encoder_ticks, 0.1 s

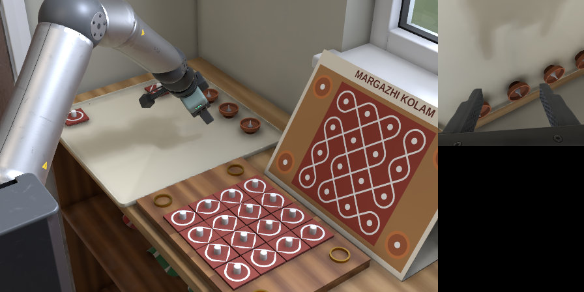R joints 58 42 0 90 -6 10 -134, 411 -610 83, 31 -54 -78, 92 -4 39, 69. Torso joints 459. Camera -678 102 851, 68 -48 -56, -58 -82 0
2709,2522,2045,3069,1985,2166,519,69,459

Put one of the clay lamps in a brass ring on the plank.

2644,2599,1999,2953,1925,2144,502,69,459
